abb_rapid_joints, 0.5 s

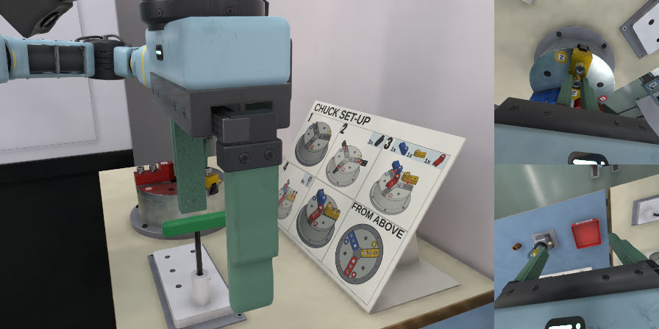R joints 4 113 16 125 -66 85 -142, 312 -388 300, 0 0 -100, 0 100 0, 110. L joints 95 40 -92 99 -94 97 0, 449 226 143, -9 16 -98, -86 -51 0, 15. Torso joints 510. Base. Camera 255 -598 413, 34 89 -31, 93 -36 -2
T_ROB_R: MoveAbsJ [3.8,112.7,15.9,125.0,-66.1,84.7,-141.9], vmax, fine, tool0;
T_ROB_R: g_MoveTo 110.0;
T_ROB_L: MoveAbsJ [95.2,39.7,-91.7,98.8,-94.2,96.6,-0.1], vmax, fine, tool0;
T_ROB_L: g_MoveTo 15.3;
Set_torso [509.6];
Set_base [0.0,0.0,0.0];

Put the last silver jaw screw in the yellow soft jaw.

T_ROB_R: MoveAbsJ [4.0,112.7,15.8,125.0,-66.1,84.8,-141.8], vmax, fine, tool0;
T_ROB_L: MoveAbsJ [95.3,39.7,-91.7,99.0,-94.2,96.7,0.1], vmax, fine, tool0;
T_ROB_L: g_MoveTo 49.3;
Set_base [0.0,0.1,0.0];
